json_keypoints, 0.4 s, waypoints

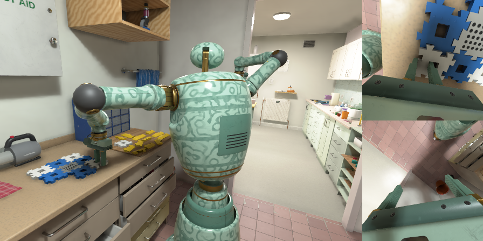R 326 -467 328, 0 0 -100, 0 100 0, 110. L 242 484 22, 0 1 -100, 82 58 1, 27. Base. Camera -662 593 445, 83 -50 -24, -51 -86 4
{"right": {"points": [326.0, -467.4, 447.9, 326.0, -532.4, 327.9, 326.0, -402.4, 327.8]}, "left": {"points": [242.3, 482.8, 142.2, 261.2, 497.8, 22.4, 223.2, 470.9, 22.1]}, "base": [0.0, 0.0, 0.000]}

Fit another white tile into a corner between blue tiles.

{"right": {"points": [326.1, -466.9, 448.2, 326.2, -532.0, 328.3, 326.2, -402.0, 328.2]}, "left": {"points": [242.6, 483.8, 138.4, 256.2, 494.8, 18.5, 228.8, 475.5, 18.3]}, "base": [0.0, 0.1, 0.000]}
